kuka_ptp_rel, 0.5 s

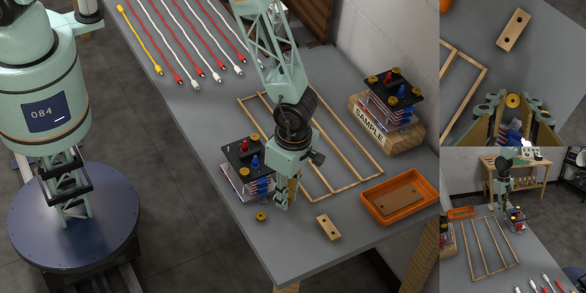R joints -38 56 101 0 23 14, 657 487 56, 1 0 -100, 41 -91 0, 25. Torso joints 233. Base. Camera 1487 -120 1428, -59 29 -75, 45 89 -1

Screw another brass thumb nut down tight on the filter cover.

PTP_REL {A1 -1.55, A2 -8.43, A3 4.45, A4 0.54, A5 3.86, A6 -27.74}
GRIP(14.9)
